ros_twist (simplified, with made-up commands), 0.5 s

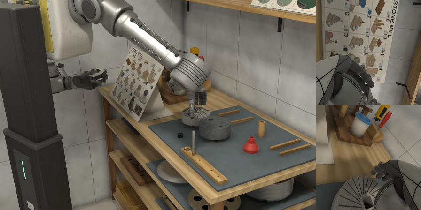R 499 -325 868, 0 0 -100, 93 36 0, 104, tips 7 -26 126, 25 128 125, 6 128 126, -11 129 121. L 300 64 1029, 21 -85 49, -84 11 53, 29, tips 15 -28 134, 26 -73 135, 6 -74 135, -11 -44 71. Base. Camera -758 -1212 1520, 70 61 -37, 65 -76 -3

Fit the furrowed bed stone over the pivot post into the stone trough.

right_twist: {linear: {x: -0.001, y: 0.001, z: -0.038}, angular: {x: 0.00, y: 0.00, z: 0.00}}
right_gripper: {position: 0.104}
right_thumb: {thumb_x: 0.002, thumb_y: 0.012, thumb_z: 0.005}
right_index: {index_x: 0.000, index_y: -0.008, index_z: 0.006}
right_middle: {middle_x: 0.000, middle_y: -0.012, middle_z: 0.009}
right_ring: {ring_x: 0.000, ring_y: -0.011, ring_z: 0.009}
left_twist: {linear: {x: 0.000, y: 0.000, z: 0.000}, angular: {x: 0.00, y: 0.00, z: 0.00}}
left_gripper: {position: 0.029}
left_thumb: {thumb_x: 0.000, thumb_y: 0.000, thumb_z: 0.000}
left_index: {index_x: 0.000, index_y: 0.000, index_z: 0.000}
left_middle: {middle_x: 0.000, middle_y: 0.000, middle_z: 0.000}
left_ring: {ring_x: 0.000, ring_y: 0.000, ring_z: 0.000}
cmd_vel: {linear: {x: 0.000, y: 0.000}, angular: {z: 0.000}}
